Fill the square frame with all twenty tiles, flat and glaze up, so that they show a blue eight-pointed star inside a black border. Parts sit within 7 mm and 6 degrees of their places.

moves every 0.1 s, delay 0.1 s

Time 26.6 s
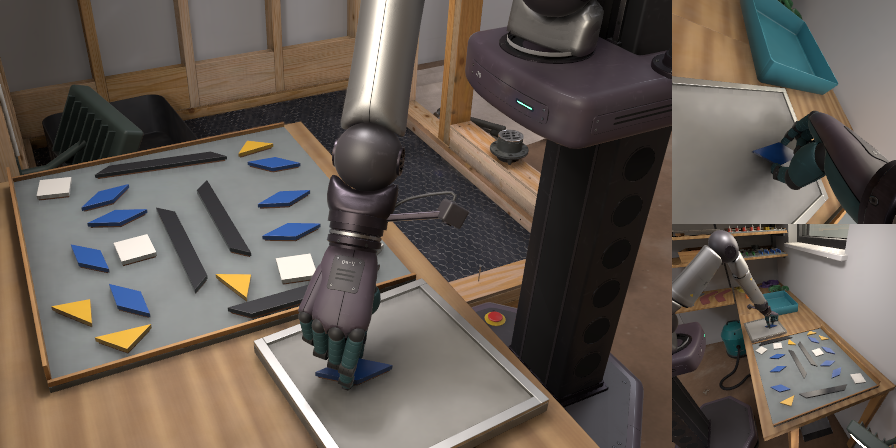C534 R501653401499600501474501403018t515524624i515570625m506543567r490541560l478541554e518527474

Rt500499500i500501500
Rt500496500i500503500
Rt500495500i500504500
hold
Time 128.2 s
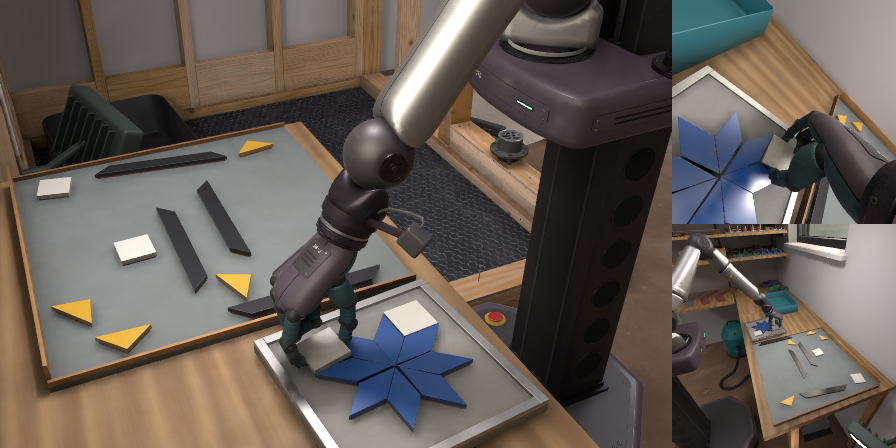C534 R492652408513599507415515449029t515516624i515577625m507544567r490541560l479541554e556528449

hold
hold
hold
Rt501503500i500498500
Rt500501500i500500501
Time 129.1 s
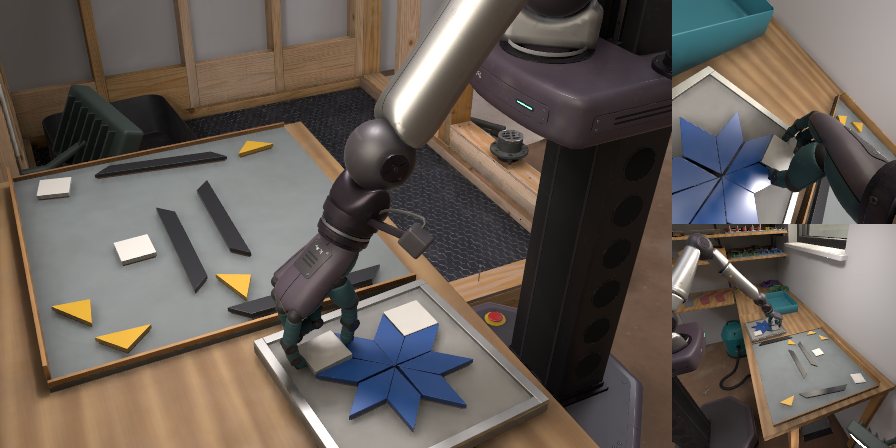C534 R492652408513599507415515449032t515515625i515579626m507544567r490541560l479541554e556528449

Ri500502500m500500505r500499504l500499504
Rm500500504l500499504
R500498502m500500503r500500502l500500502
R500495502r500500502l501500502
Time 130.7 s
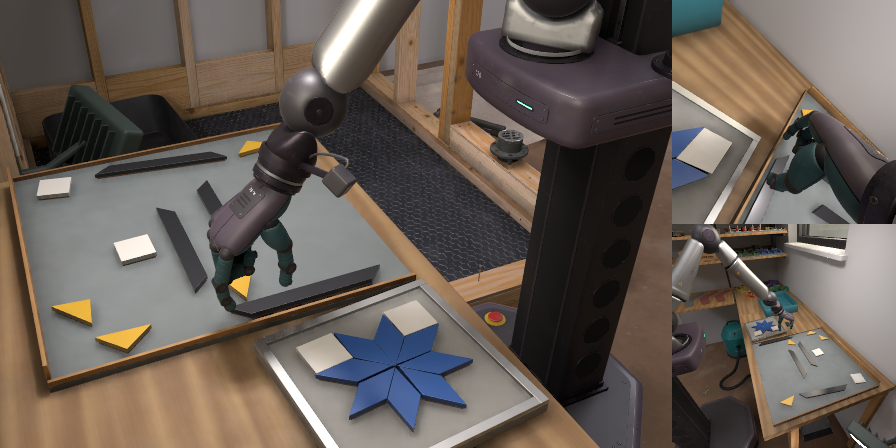C534 R468644427509600504413510451039t515510625i515583625m507544574r491540566l479539560e533520467

R447499546498502503500
R447499546498502504500
R447499546
R448499546498501503500
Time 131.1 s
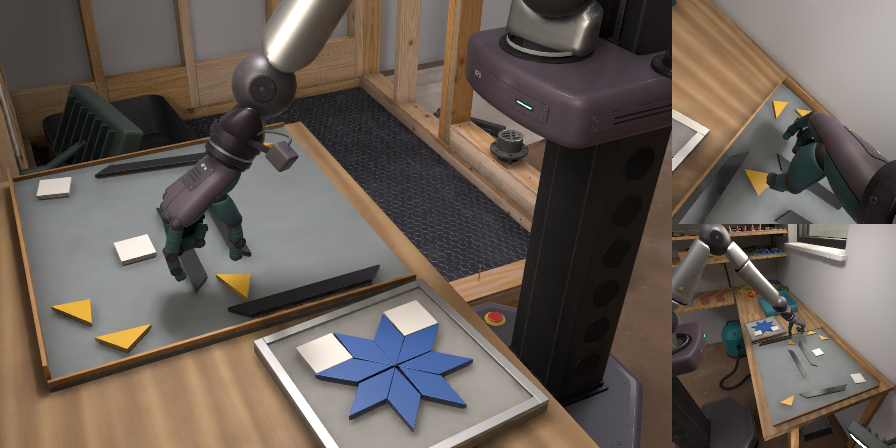C534 R453644439506600503412507452039t515510625i515583625m507544574r491540566l479539560e522521477

R450500544498501503500
R453502541498502503500
R459504536499502503500
R464506531499501503500
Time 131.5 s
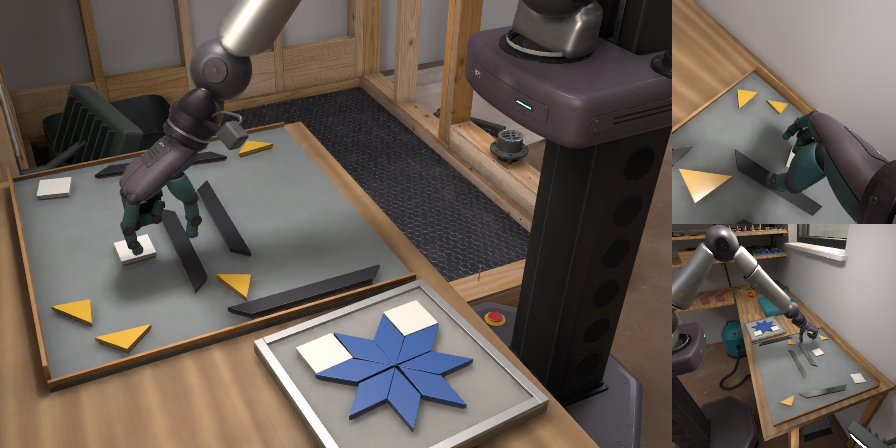C534 R437644453503600501412503453039t515510625i515583625m507544574r491540566l479539560e511524490

R472507525499501502500
R479507519
R486507513
R492505508
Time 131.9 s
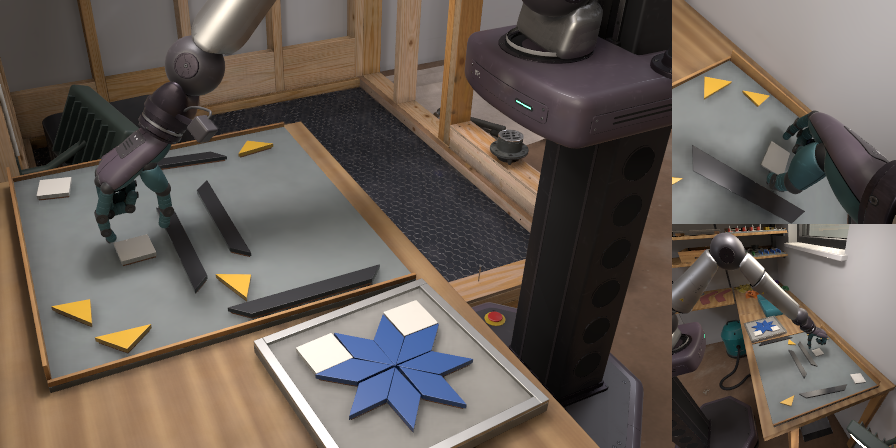C534 R426646461501600500411501454039t515510625i515583625m507544574r491540566l479539560e504529498

R496504505500500501500
hold
R500500501
hold
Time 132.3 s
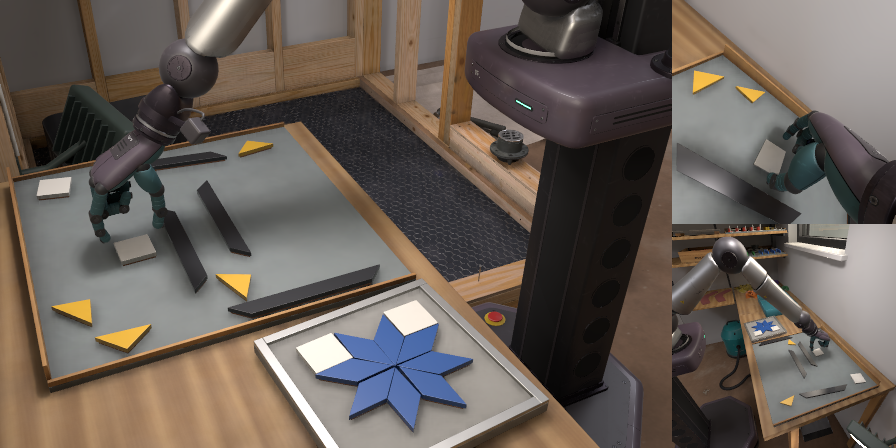C534 R424648463500600500411500455039t515510625i515583625m507544574r491540566l479539560e503531500

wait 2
R501502501
R501505500
R501510501
R501514500
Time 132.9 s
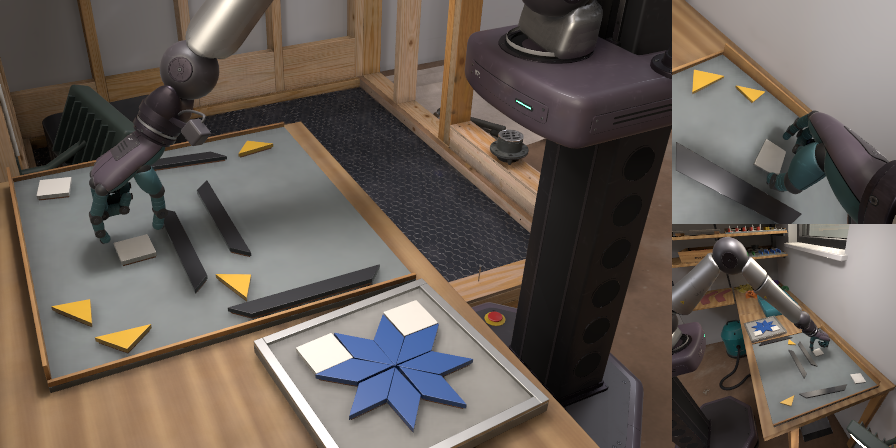C534 R424649463500600500411500455039t515510625i515583625m507544574r491540566l479539560e502532500

R501516501
R501515501
R500511501
R501508500
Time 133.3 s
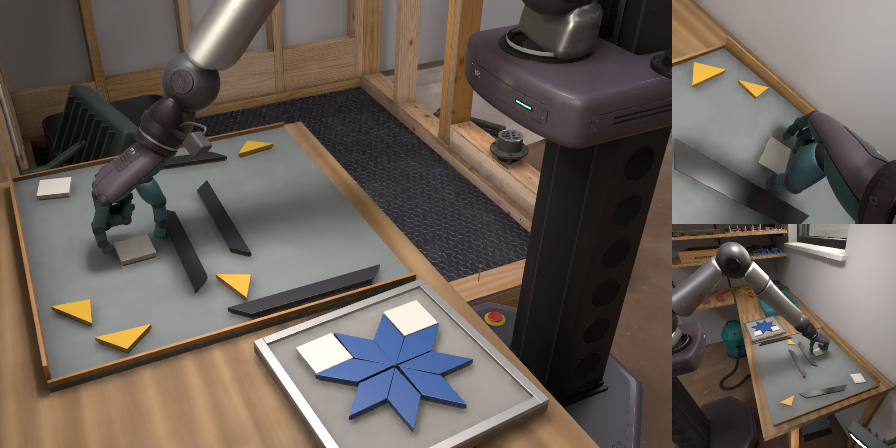C534 R424654463500600500411500455039t515510625i515583625m507544574r491540566l479539560e500535501

hold
hold
hold
hold
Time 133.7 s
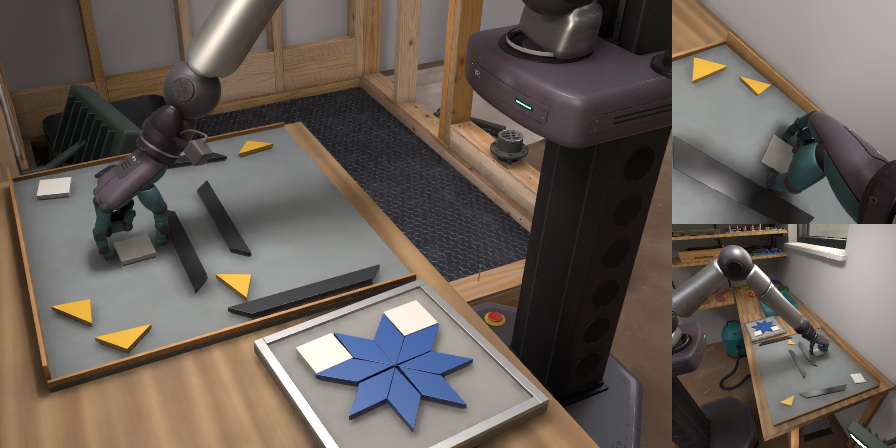C534 R424655463500600500411500455039t515510625i515583625m507544574r491540566l479539560e499536501

Rt500511500i500489500
Rt500503500i500496500l500500499
Rt500503500i500497500l499500500
Ri500498500
Rt500504499i500493499m500500499r500500499l500500499
Rm500500497r500500497l501500497
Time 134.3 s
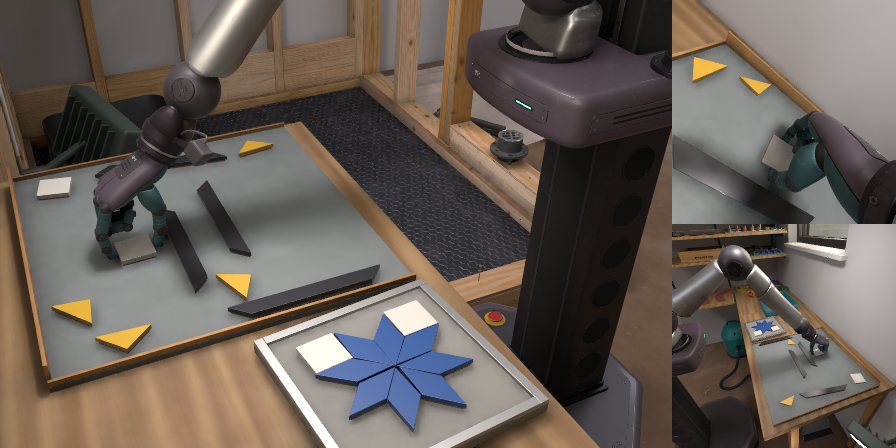C534 R424655463500600500411500455032t515514625i515578626m507544574r491540566l478539559e499536501

Rt500505499i500494499
Rt500506500m500500497r500500497
R500497501m500500497r500500497l500501498
R500493501m500500497
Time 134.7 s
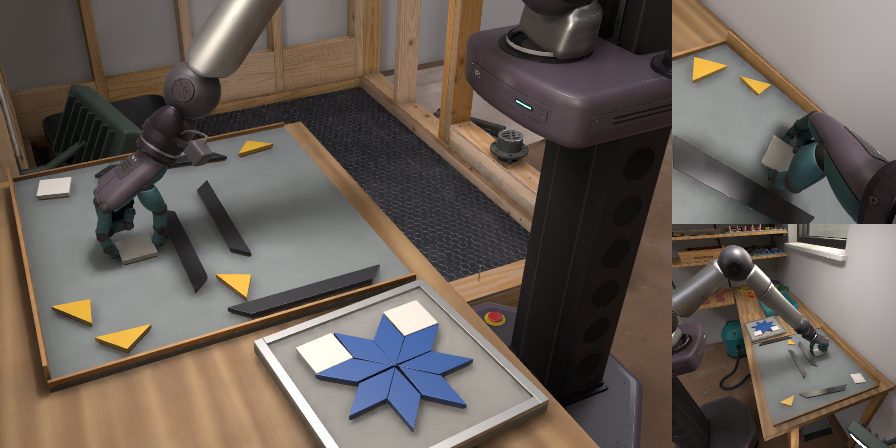C534 R424655463500600500411500455030t515515624i515575625m507544571r491540563l479539557e499536501

R501487500r499501498l500501498
R502480499
R507475494
R514473487
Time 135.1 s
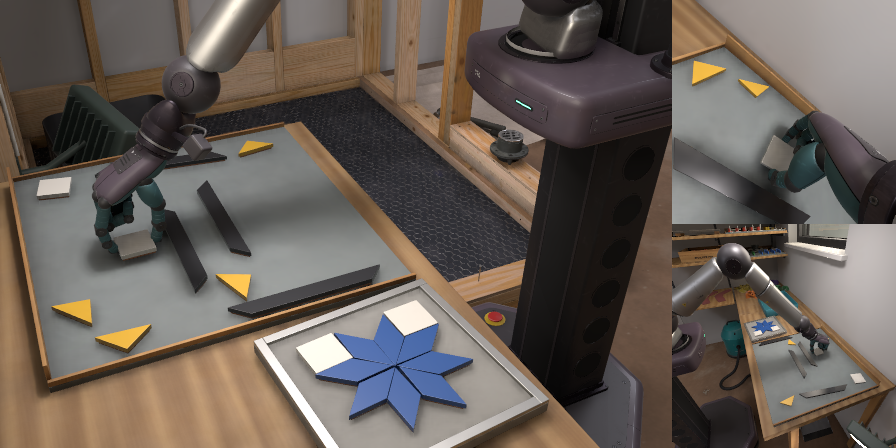C534 R424652463500600500411500455030t515515625i515575625m507544568r490541560l479540554e501532500

R524476476500500499500
R535482466501499498500
R544488457
R549493452501499498500
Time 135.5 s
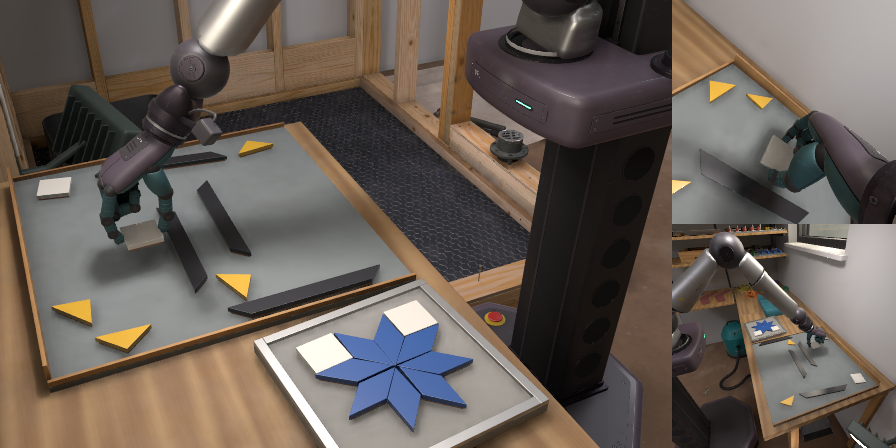C534 R430645457501600500411501454030t515515625i515575625m507544568r490541560l478540554e507527495

R552496449501499498500
R552498449501499498500
R553498448501499498500
R553499448501499498500e551500443
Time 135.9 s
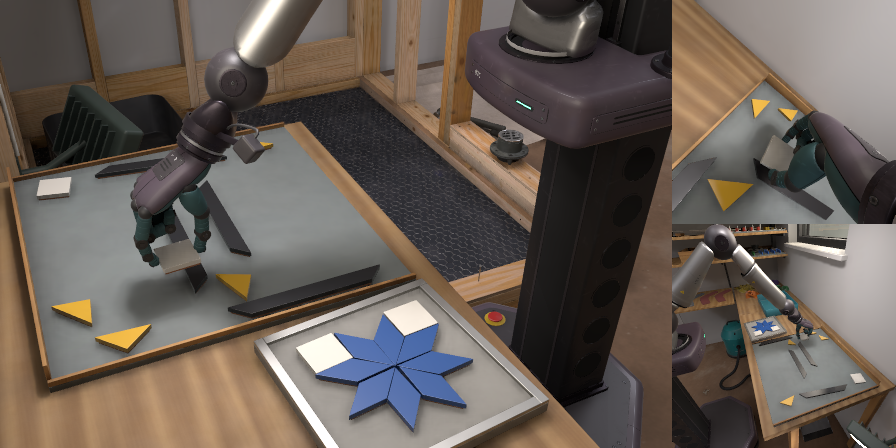C534 R446644441503600501412503453030t515515625i515575625m507544568r490541560l478540554e518523480

R553499448501499498500e556503443
R553499448501499498500e559507445
R553499448501499498500e562510449
R553498448501499498500e564514453
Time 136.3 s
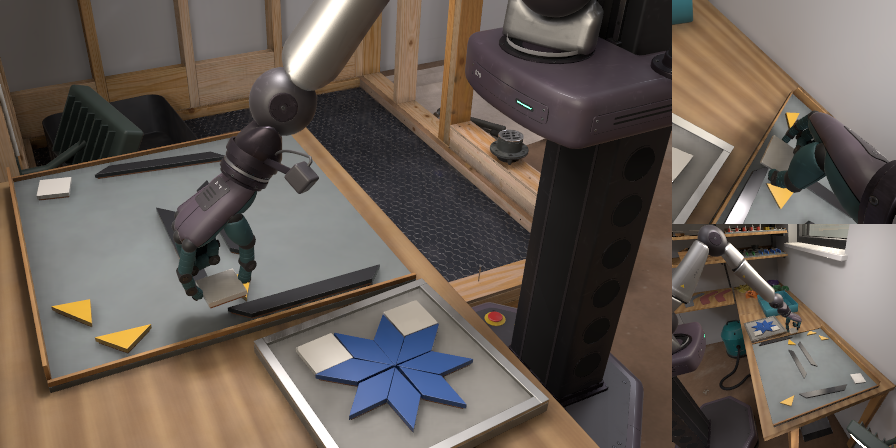C534 R462644425505600503412506453030t515515625i515575625m507544568r490541560l478540554e534523464

R553498448501499498500e565517458
R553498448501499498500
R553499448501499498500
R552499449501499498500
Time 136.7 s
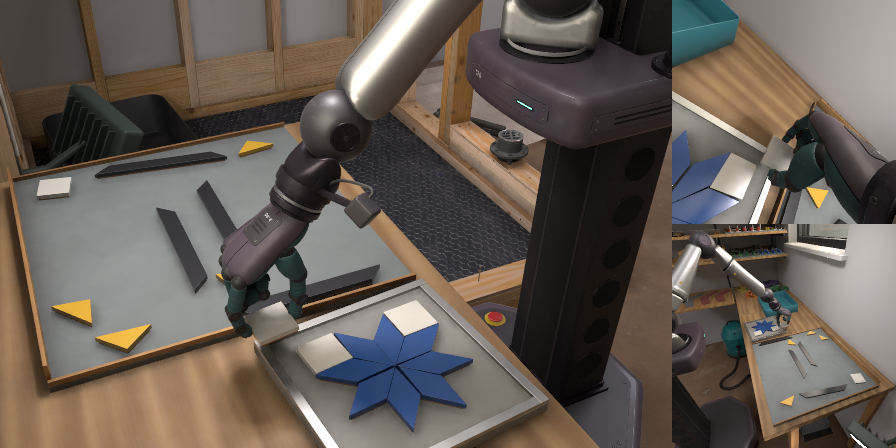C534 R479644409507600504413508452029t515515625i515575625m507544568r490541560l478540554e554527450

R550500451
R547501455501499499500
R542503460501499499500
R536504466501499499500
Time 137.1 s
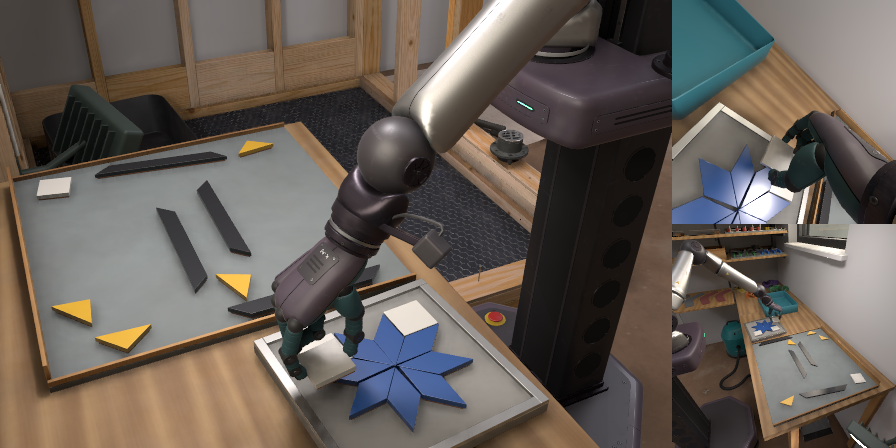C534 R496644391509599505413511451029t515515625i515575625m507544568r490541560l478540554e575536441

R529505473
R521505480500500499500
R515504487
R509503492
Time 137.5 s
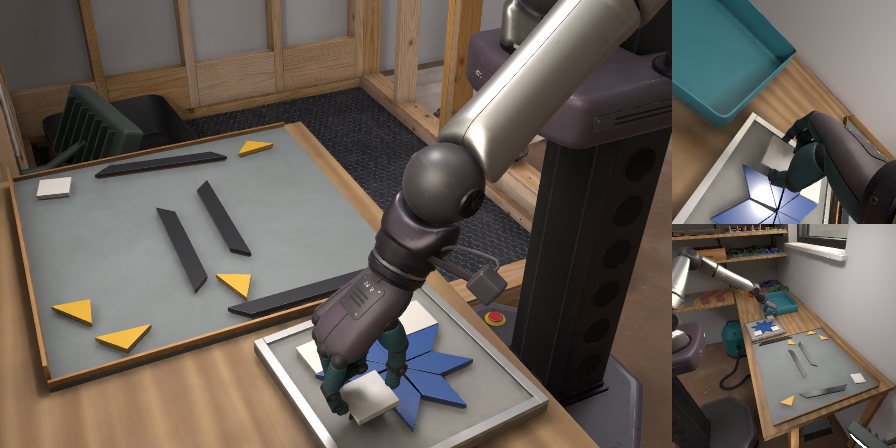C534 R505646383510599506414512451029t515515625i515575625m507544568r490541560l478540554e580541440

hold
hold
hold
hold
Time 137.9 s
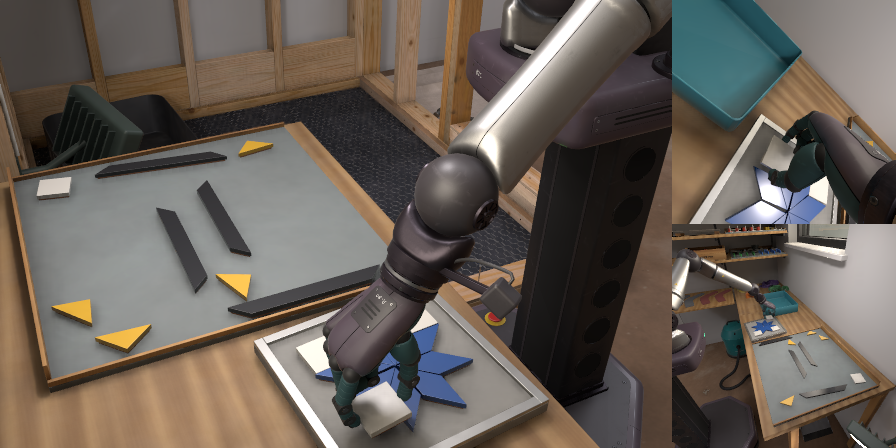C534 R507647381511599506414512451029t515515625i515575625m507544568r490541560l478540554e582542439

R500502499500499499500
R500506497501499498500
R500509497
R500510499
R501509501500500499500
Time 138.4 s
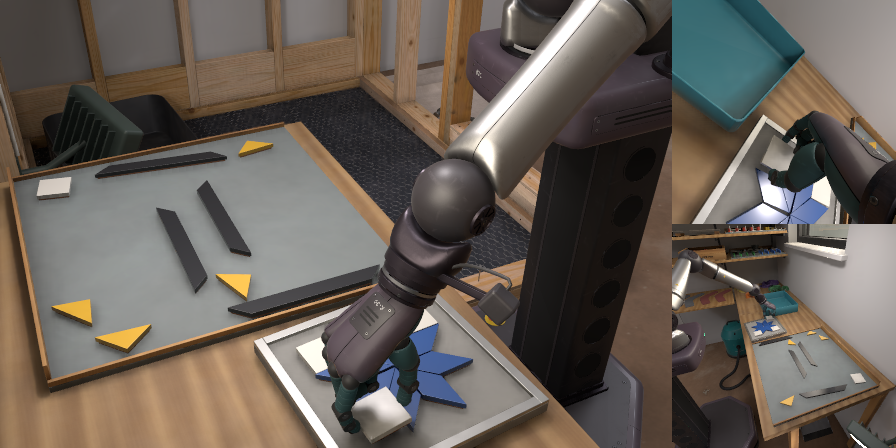C534 R507648380512599507414514450029t515515625i515575625m507544568r490541560l478540554e580543438

R501507502
R501505503t499505499i501495500m500500499r500501499
R501503503
R501501504
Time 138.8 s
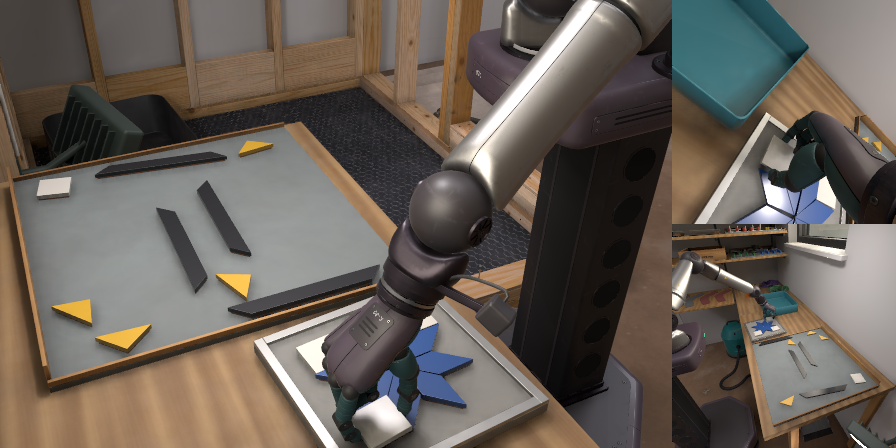C534 R507651380513599507414515450030t515515625i515575625m507544568r490541560l478541554e579545438

hold
hold
hold
Rt500504500i500496500
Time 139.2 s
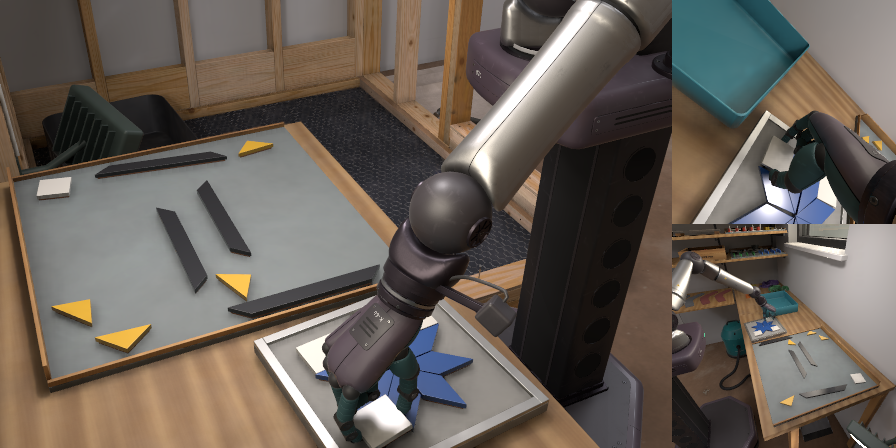C534 R507652381513599507414515450030t514515624i515576626m507544567r490541559l479540554e579545438

Rt500501500i500499500
Rt500499500i500501500
Rt500497500i500503500
Rt500495500i500505500
Ri500507500m500500503r500500502l500500502
Rt501498500i500505500m500500505r500499505l500498503
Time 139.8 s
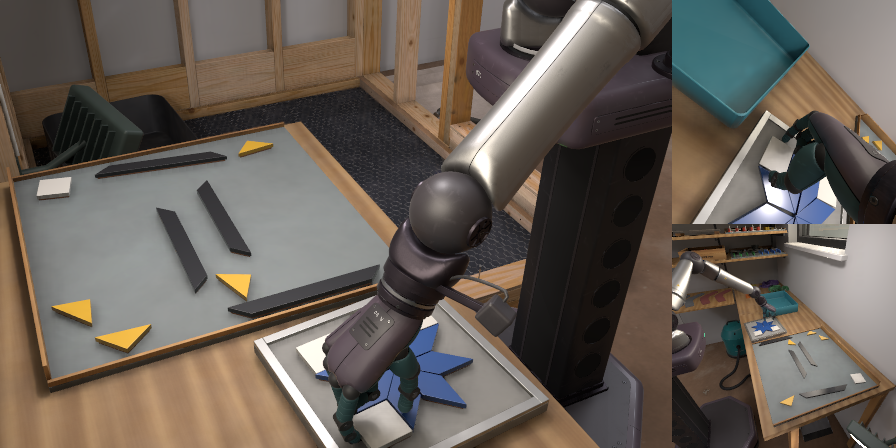C534 R507652381513599507414515450035t514511624i515580626m507544567r490541560l478540554e579545438

Ri500502500m500500506
Rr500499503l501499503
R500497501r500500502
R500493501m500500501r500500502e504501500
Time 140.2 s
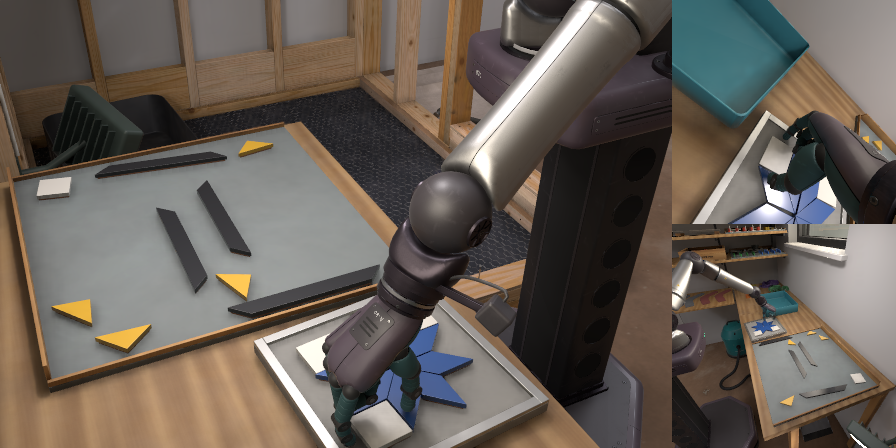C534 R507652381513599507414515450038t515510624i515583626m507544573r490540564l479539558e579545438

R499488502l500500501
R497484505
R491482512
R483482520500501500500
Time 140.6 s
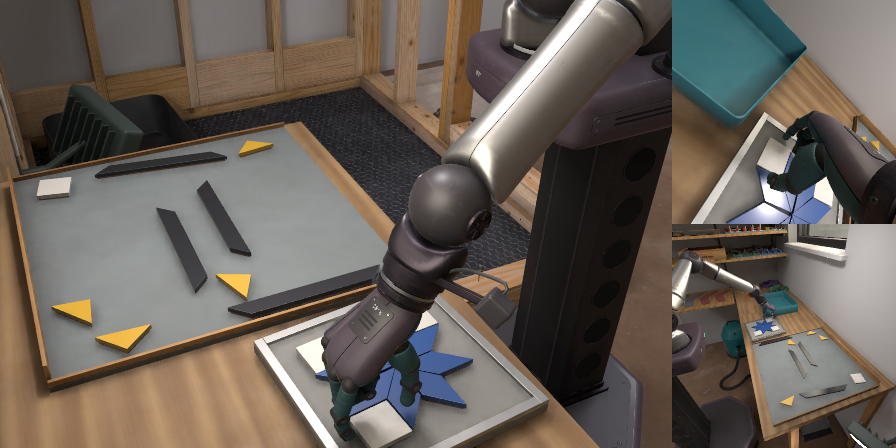C534 R507649381513599507414514450038t515510624i515583626m507544574r490540566l479539559e580543438

R471485531500502501500
R461489540500503501500
R454493548499504502500
R451496552499504502500
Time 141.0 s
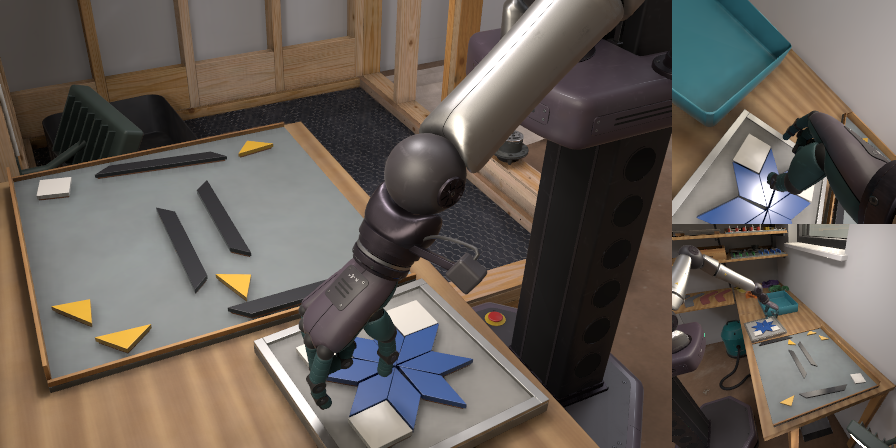C534 R497644390512599507413514452038t515510624i515583626m507544574r490540566l479539559e572536442

R449498554499504502500
R449498554499503502500e451483518
R448498555499504502500
R448499555
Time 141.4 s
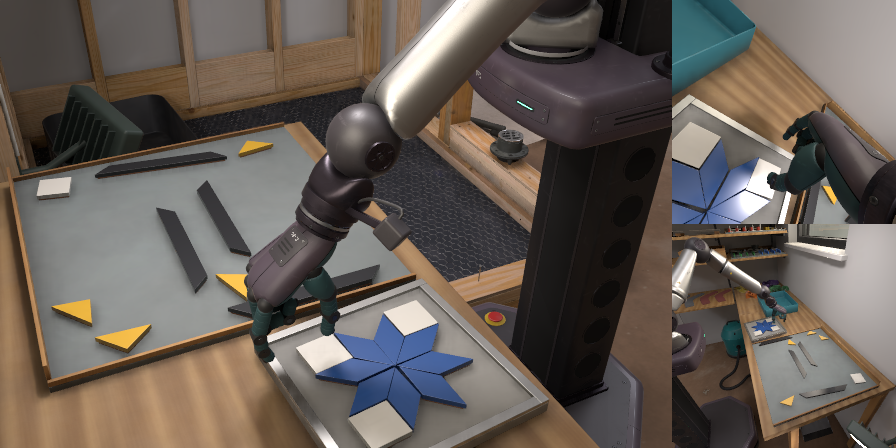C534 R481644406510599505411512455038t515510624i515583626m507544574r490540566l479539559e557530447

R448499555499504502500
R448499555499504502500
R448499555499504502500
R448499555499504502500
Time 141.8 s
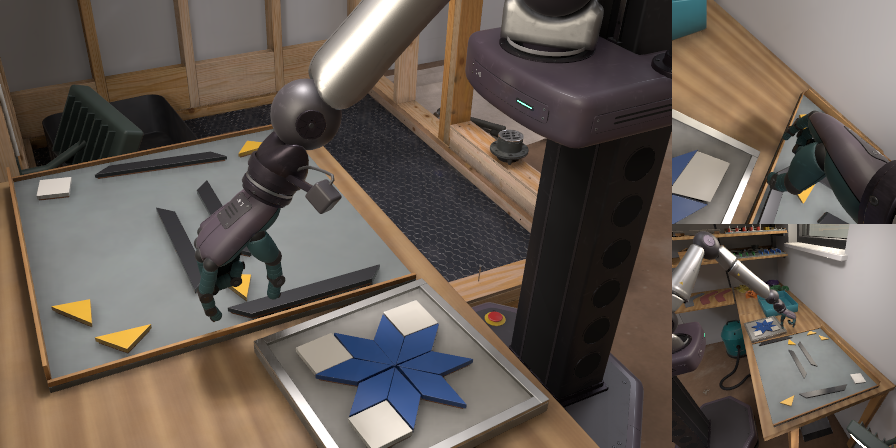C534 R465644423509600504409510459038t515510624i515583626m507544574r490540566l479539559e540526457

R448499555499504502500
R448498554499504502500
R448498555500504502500
R448499554500504502500e462507533
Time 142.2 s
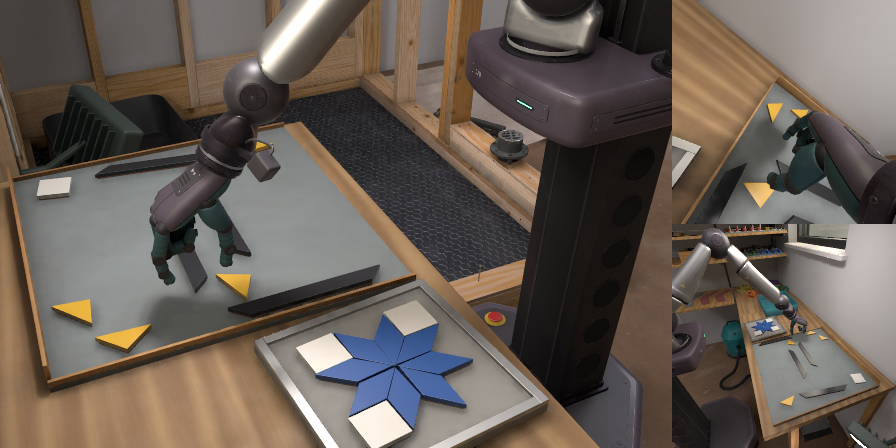C534 R448644439507600503407508463038t515510624i515583626m507544574r490540566l479539559e525525469

R449499555499504502500e464510533
R448499555499504502500e465512533
R448499555499504502500
R448499555
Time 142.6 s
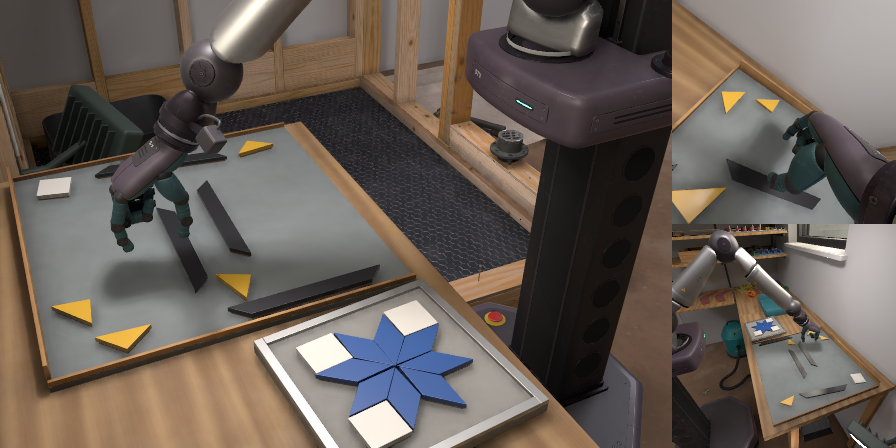C534 R431644455505600502406506467038t515510624i515583626m507544574r490540566l479539559e514528479

R448499555499504502500
R449500554499504502500
R449499554499504502500
R449499554500504502500
